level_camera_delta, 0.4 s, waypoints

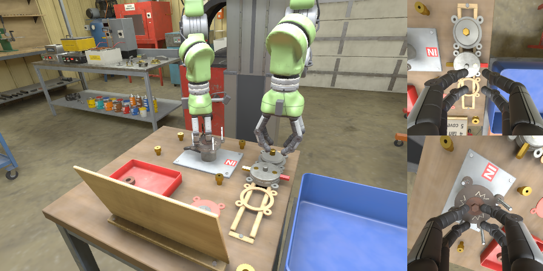R -23 344 634, 0 100 0, 6 0 -100, 19, tips 19 -18 147, 18 17 146, -18 17 146, -18 -17 146. L 173 305 500, 0 100 0, 89 0 -45, 24, tips 19 19 146, 18 -20 146, -18 -20 146, -18 20 146. Base. Camera 1251, -3 47 88, 100 5 0

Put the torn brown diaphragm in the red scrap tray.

R500500500500500500492t500505500i500496500m500496500r500504500 L500500500500500500484t500491497i500514496m500513496r500487496
